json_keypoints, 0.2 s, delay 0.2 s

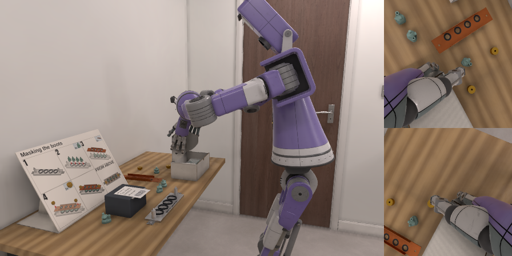R 484 -96 222, 25 86 -45, 16 -49 -86, 50, tips 69 87 87, 35 147 92, 6 157 97, -23 149 92. L 486 -35 222, 24 -86 -45, -16 -49 86, 49, tips 69 -88 86, 34 -146 93, 6 -157 98, -23 -148 94. Base. Camera -20 1244 511, 33 -93 -19, -94 -33 -1
{"right": {"points": [454.2, -199.5, 275.9, 478.9, -79.3, 252.3, 489.9, -113.5, 192.6], "thumb": [69.0, 87.3, 86.9], "index": [34.7, 146.6, 92.5], "middle": [5.9, 157.4, 97.2], "ring": [-22.9, 148.8, 92.3]}, "left": {"points": [456.5, 68.7, 275.7, 480.0, -51.5, 251.5, 491.2, -17.8, 192.7], "thumb": [68.8, -87.7, 86.3], "index": [34.5, -145.7, 92.7], "middle": [5.8, -157.1, 97.5], "ring": [-23.0, -147.7, 93.5]}, "base": [0.0, 0.0, 0.000]}

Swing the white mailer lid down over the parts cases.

{"right": {"points": [416.6, -198.9, 256.7, 446.1, -79.3, 237.5, 468.1, -112.6, 183.0], "thumb": [68.9, 87.3, 87.4], "index": [33.7, 146.3, 92.9], "middle": [5.7, 156.5, 97.2], "ring": [-22.8, 147.6, 94.1]}, "left": {"points": [418.0, 69.0, 257.2, 445.8, -50.9, 237.8, 467.9, -18.1, 183.4], "thumb": [68.8, -87.7, 86.2], "index": [34.5, -144.7, 95.7], "middle": [5.6, -156.7, 98.1], "ring": [-23.1, -146.7, 94.8]}, "base": [-0.1, -0.2, 0.000]}
